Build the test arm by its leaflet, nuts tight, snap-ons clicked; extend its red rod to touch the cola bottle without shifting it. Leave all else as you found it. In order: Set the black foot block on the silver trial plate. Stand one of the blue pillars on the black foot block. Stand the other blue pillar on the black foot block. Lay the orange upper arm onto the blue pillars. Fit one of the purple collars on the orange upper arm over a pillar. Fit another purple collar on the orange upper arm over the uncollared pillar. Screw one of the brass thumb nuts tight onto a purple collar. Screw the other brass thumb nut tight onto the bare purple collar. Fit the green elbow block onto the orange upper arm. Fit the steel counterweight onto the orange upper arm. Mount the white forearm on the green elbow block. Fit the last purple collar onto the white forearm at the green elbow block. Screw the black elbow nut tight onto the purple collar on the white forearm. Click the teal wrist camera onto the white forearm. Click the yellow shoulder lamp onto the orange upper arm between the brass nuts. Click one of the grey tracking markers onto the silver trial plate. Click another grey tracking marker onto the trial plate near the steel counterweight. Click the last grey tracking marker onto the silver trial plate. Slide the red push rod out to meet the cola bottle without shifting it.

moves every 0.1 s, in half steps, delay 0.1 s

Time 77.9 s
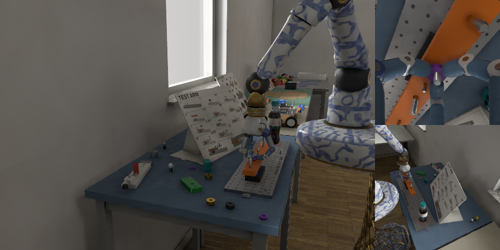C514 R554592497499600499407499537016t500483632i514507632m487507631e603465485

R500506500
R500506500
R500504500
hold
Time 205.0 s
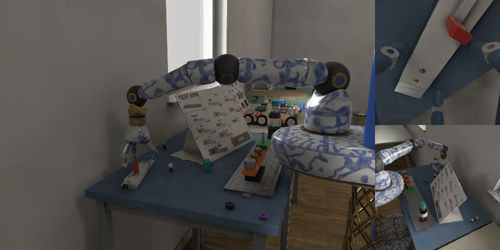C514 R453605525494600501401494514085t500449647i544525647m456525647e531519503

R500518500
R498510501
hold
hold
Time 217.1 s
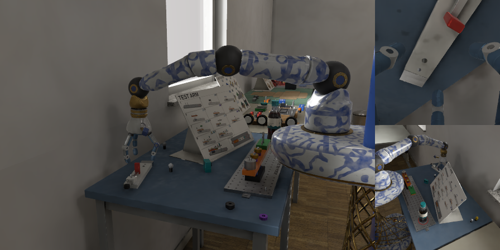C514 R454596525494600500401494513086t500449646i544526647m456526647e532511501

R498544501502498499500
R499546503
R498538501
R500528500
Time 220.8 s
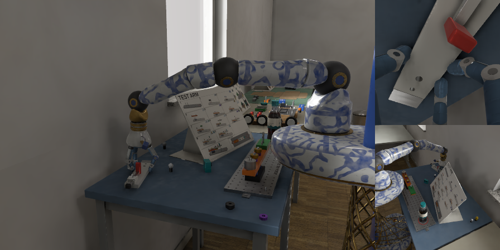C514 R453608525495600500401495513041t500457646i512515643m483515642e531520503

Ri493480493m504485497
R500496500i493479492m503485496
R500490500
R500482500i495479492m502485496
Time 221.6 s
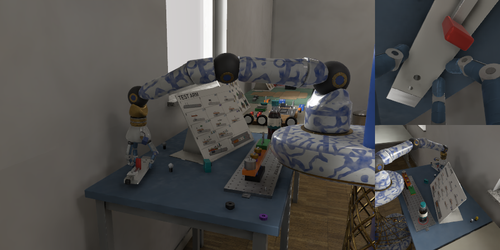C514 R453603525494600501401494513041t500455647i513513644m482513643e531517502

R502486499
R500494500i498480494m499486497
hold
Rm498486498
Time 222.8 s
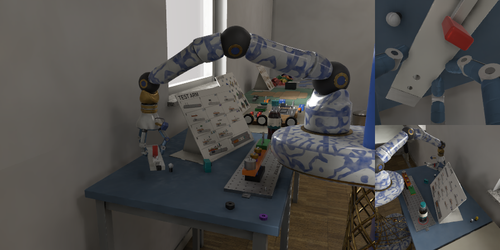C514 R466591523495600500404495471041t500454647i513512644m481512644e537498495

R584456486503424495500
R584456486503424495500
R586454486502424493500t500527492i499481494
R584454486502424493500e559430505
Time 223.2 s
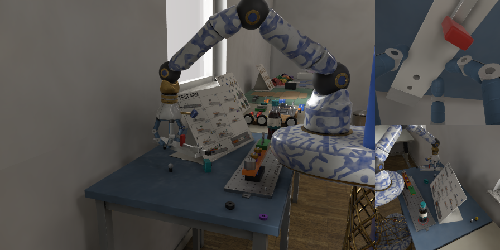C514 R487581519496600500442498419041t500454647i513512644m481512644e552472494

R584456486501424496500e561434507
R584458486501426496500
R578460488501430496500
R570462489501436496500
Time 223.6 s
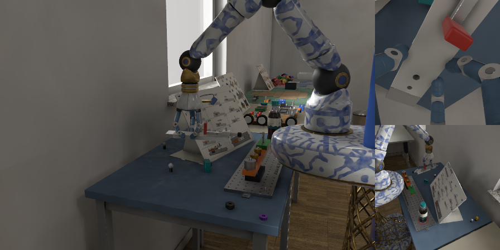C514 R505572516497600499494499400041t500454647i513512644m481511644e566458497

R552470493501452496500
R537478496501468497500
R518488498501482497500
hold
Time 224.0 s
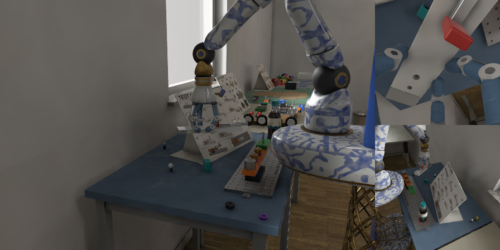C514 R513568515498600499520500402041t500454647i513512644m481511644e574453499

hold
hold
B498496500
B494487500
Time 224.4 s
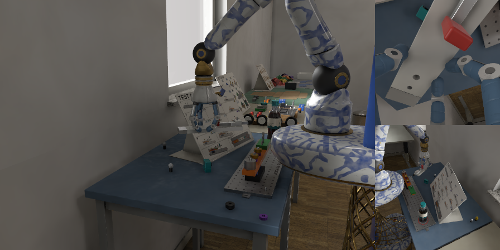C514 R513568515499600499521499402041t500454647i513512644m481511644e574453499

B490478500
B487470500
B485464500
B483460500
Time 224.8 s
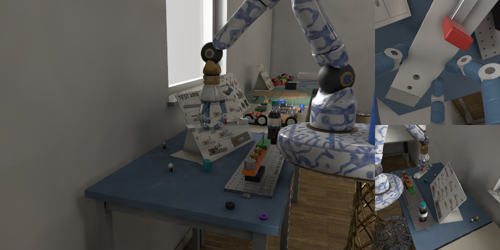C514 R524568525499600499521499402041t500454647i513512644m481511644e585453509

B481459500
B481459501
B483461501
B485466500
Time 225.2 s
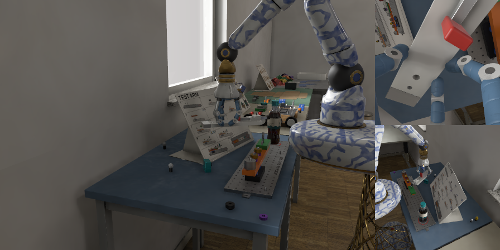C514 R537568536499600499521499402041t500454647i513512644m481511644e595453519

R500498500502500499500 B488473500
B492480500
B496489500
hold
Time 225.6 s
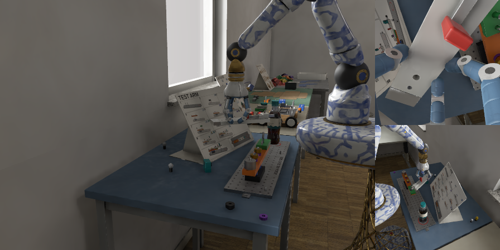C514 R545568545499600500521500402041t500454647i513512644m481511644e606453529

hold
hold
hold
R524496496500480500500
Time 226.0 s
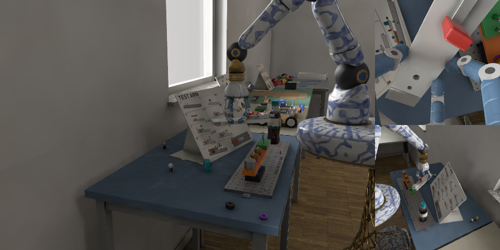C514 R545568545499600500521500402041t500454647i513512644m481511644e606453529

R547498490500458500500
R566498490501444497500i500481495
R573498490501434497500
R576498487499430498500
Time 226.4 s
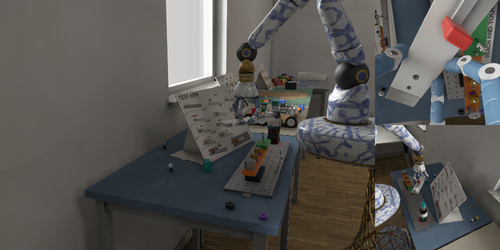C514 R556568543500600500553500415041t500454647i513512644m481511644e612450531

R578498486499432498500
R572498488499436498500
R562502490499444498500
R540510495501464497500
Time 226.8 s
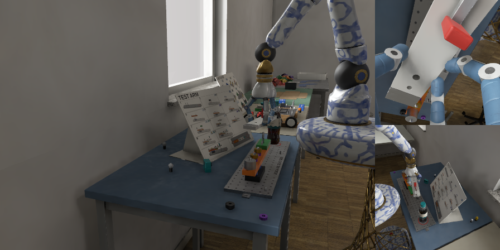C514 R573569540500600500590500456041t500454647i513512644m481511644e626445534

R520516497501482497500
hold
R500500500
R500496500500500500500
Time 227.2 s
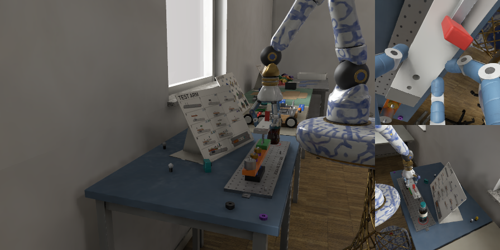C514 R576572540502600500593499463041t500454647i513512644m481511644e625445534

hold
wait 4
R503498501
hold
hold
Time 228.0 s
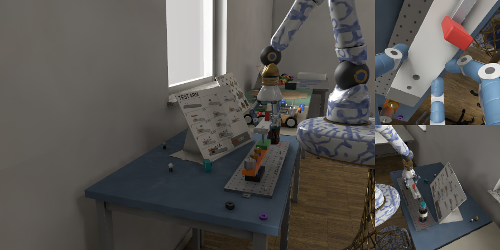C514 R576572540502600500593498463041t500454647i513512644m481511644e625445534

hold
R500498500499500503500
R500504500
R500506500499498503500
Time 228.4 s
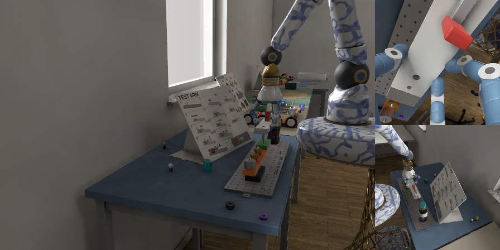C514 R576572540501600499593499463041t500454647i513512644m481511644e625445534

R500504500
R500504500
R500504500500500500500
R500504500
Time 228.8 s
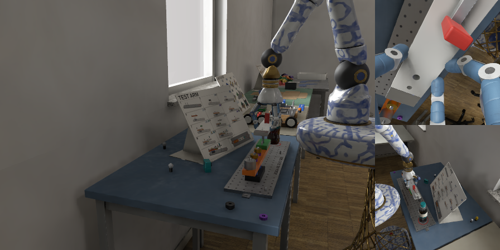C514 R576574540500600499593499464041t500454647i513512644m481511644e623446534

R500506500
R500508500
R500508500
R500508500
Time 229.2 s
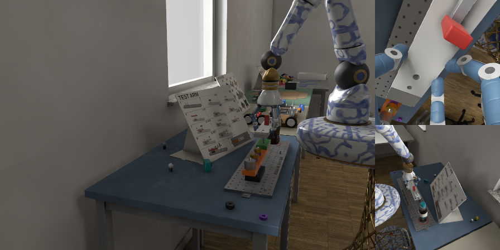C514 R576576540500600499593499464041t500453647i513511644m481511644e621446534

R500508500
R500508500
R502508499
R500508500
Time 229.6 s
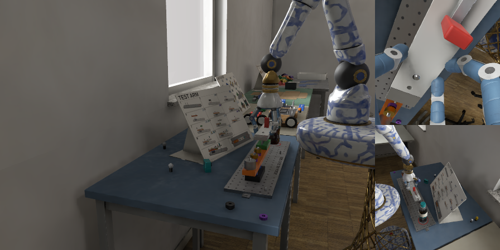C514 R576579540501600499593499464041t500453647i513511644m481511644e618447534

R499508498
R499506498e492506507
R500496500
Ri498482494m496488498
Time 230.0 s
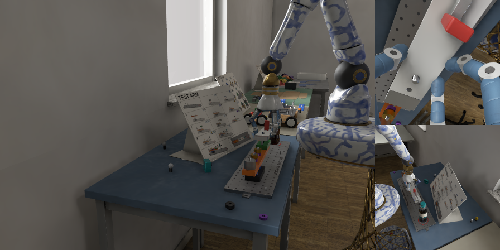C514 R576580540500600498593499464041t500453647i514511645m482511643e617448535

hold
hold
hold
hold
hold
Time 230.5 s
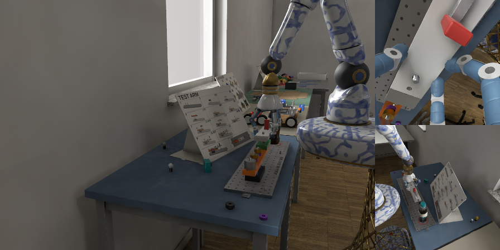C514 R576580540500600499593499464041t500453647i513511644m481511643e617448535

R500494500
R500490500
R500494500
R500500500
R500504500
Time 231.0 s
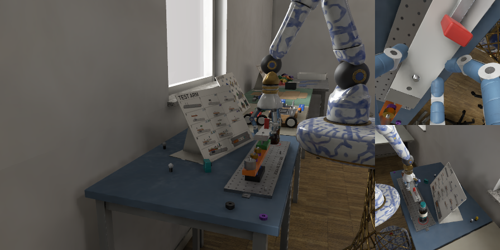C514 R576579540500600499593499464041t500453647i513511644m481511643e617448535

R500504500
R500504500e492506509
R500508500500500500500e489504512
R501512502e486506509
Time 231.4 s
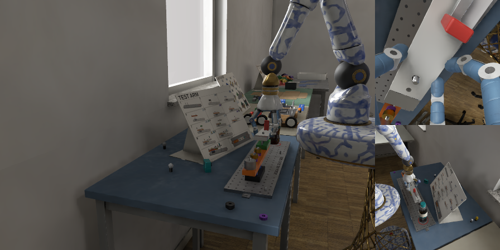C514 R576580540500600499593499464041t500453647i514511644m481511642e617448536

R500496500e501500497
R499494498e504500494
hold
hold
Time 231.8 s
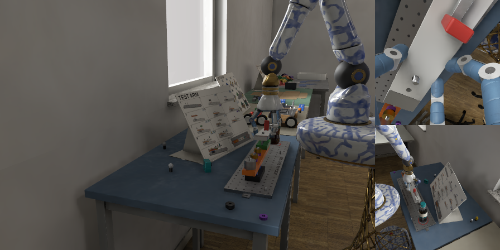C514 R576580540500600498593499464042t500454646i513511644m480511643e616448537

hold
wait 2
R499496498
R499494498
R500496494506500500500
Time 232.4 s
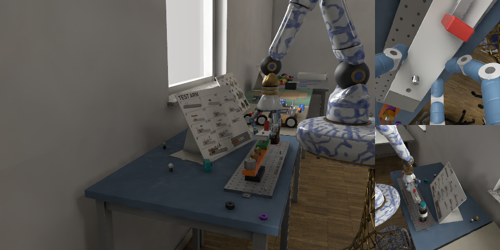C514 R576580540500600498593499464042t500453646i513511644m480511643e616448537

R499498490513500500500m499488498e500502487
R499500492509500501500
R500496500496500501500e501500502
Re499500503
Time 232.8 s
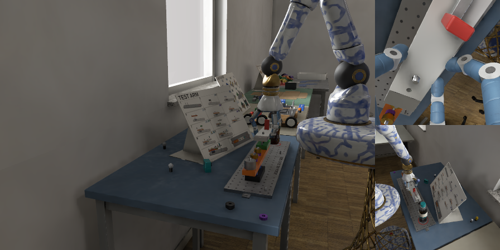C514 R576580539500600503593501463042t500453646i514511644m481511643e617448536

hold
hold
hold
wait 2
R499494498
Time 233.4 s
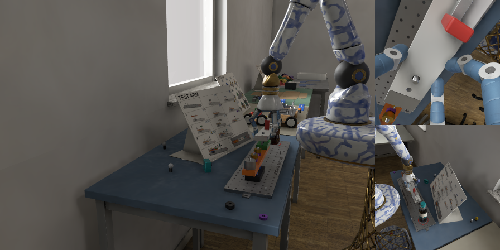C514 R576580539501600501593500463042t500453646i514511644m481511644e616447536

R499494498503498501500
R501496496509498501500
R501498496513500502500
R501500496509500501500
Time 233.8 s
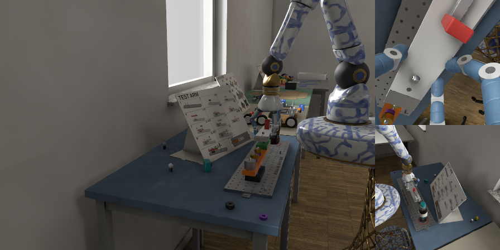C514 R576580539500600505593502464042t500454646i514511644m481511644e617447534

R499504498
R499506498
R499496498
hold
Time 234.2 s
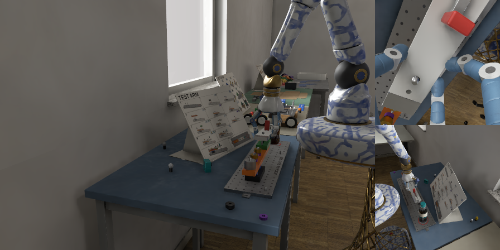C514 R576580539500600507593503463042t500454646i514511644m481511643e617447533

hold
hold
hold
hold
R499496498
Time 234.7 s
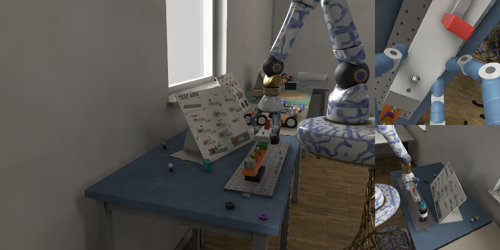C514 R576580539500600507593503463042t500454646i514511644m481511644e617447533

R499494498
R499494498502500499500
R499496498506500500500
R500498500509500501500
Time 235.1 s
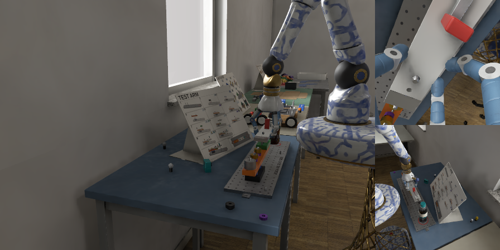C514 R576580539501600509593503463042t500454646i514511644m481511644e617448532

R500500500
R498502501
R498504501
R500504500
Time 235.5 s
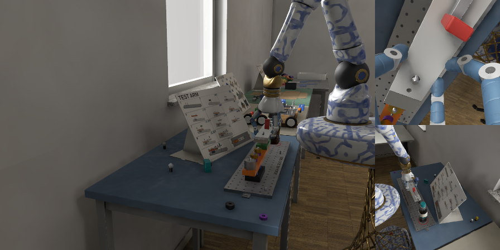C514 R576581539500599512593504463042t500454646i514511644m481511644e615448531

R503504501
R503504501
R501504502
R500504500
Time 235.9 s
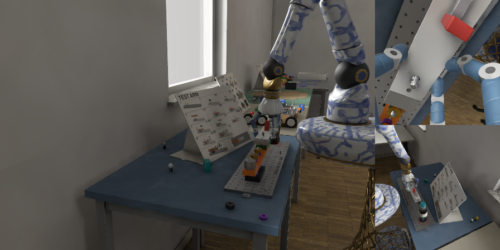C514 R576582539500599511593504463042t500454646i514511644m481511644e614449531

R500504500
R500502500
hold
hold
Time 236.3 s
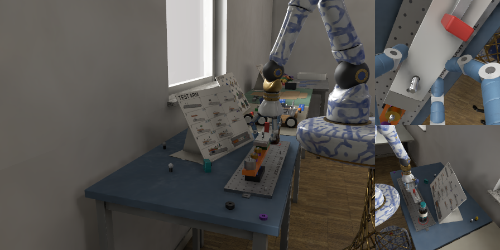C514 R576584539500599511593504463042t500454646i514511644m481511644e612449530

hold
R500498500
R501500502
R501500502499502498500
R500500500
R500500500499500498500
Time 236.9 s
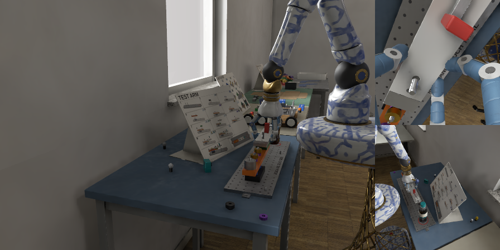C514 R576584539501599511593503463042t500454646i514511644m481511644e611450531

hold
R501496502
hold
R500500500t500525494i496486495m501491498
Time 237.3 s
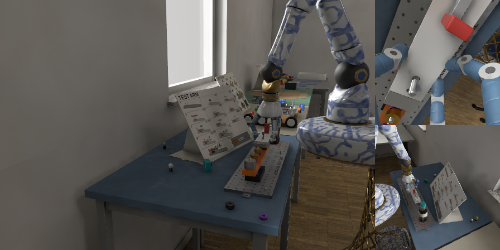C514 R576585540502599511593502463042t500454646i514511644m481511644e611450531

Rt500512498i499493498m500496499
R501496502t500499500i501500500m499500500
Rm499500500
Rt500498500i502500500m498500500
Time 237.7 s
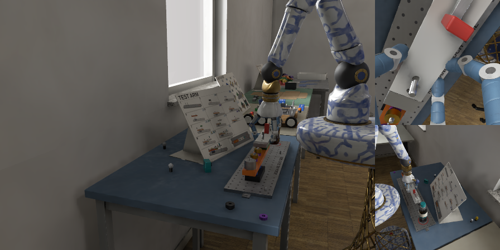C514 R576585540502599511593502463044t500452646i514513644m480513644e611450531

R500498500t500499500i503500500m498501500
Rt500497500i505501500m496501500
Rt500492500i517507502m483508502
Rt500493500i526511501m483509502
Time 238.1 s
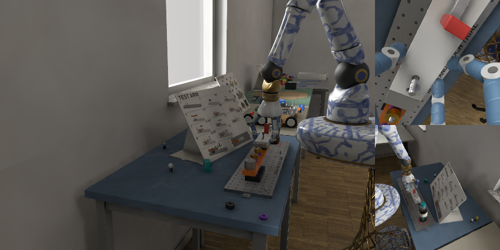C514 R576585540502599511593502463050t500449646i517514644m477514644e611450531

Rt500497500i521509501m486508502
Rt500502500i512505501
Rt500504500
R500498500t500505500
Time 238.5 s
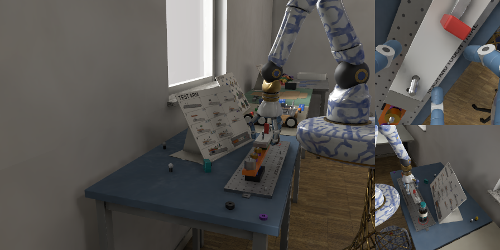C514 R576585540502599511593502463080t500444646i539523646m462522646e611450531

R499486498t500505500m499501500
R501470496t500505500
R501466496t500505500
R499472498
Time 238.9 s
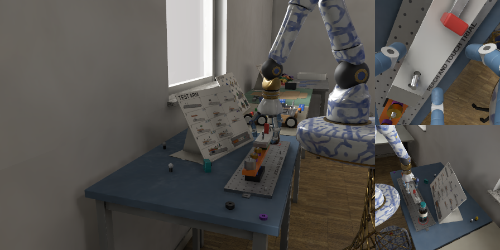C514 R576581539502599511593503463078t500450646i540523647m461523646e615448531

R499482498
hold
hold
hold
